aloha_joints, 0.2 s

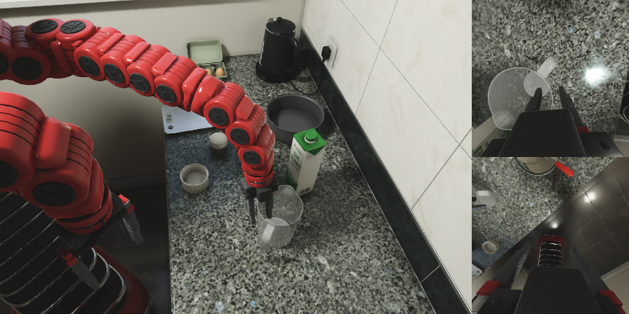R joints 27 38 -32 5 23 -39 47, 591 60 374, 0 0 -100, 0 -100 0, 80. L joints 59 30 -23 -4 7 -22 -52, 670 396 127, 16 -7 -99, -58 -81 -4, 34. Torso joints 871. Camera 879 -21 891, -37 54 -75, 81 58 1
[1.032, 0.532, -0.400, -0.069, 0.130, -0.391, -0.902, 0.43, 0.474, 0.655, -0.563, 0.088, 0.402, -0.688, 0.818, 1.00, 0.871]

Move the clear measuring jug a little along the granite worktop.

[1.023, 0.527, -0.394, -0.073, 0.118, -0.381, -0.904, 0.43, 0.474, 0.655, -0.563, 0.088, 0.402, -0.688, 0.818, 1.00, 0.871]
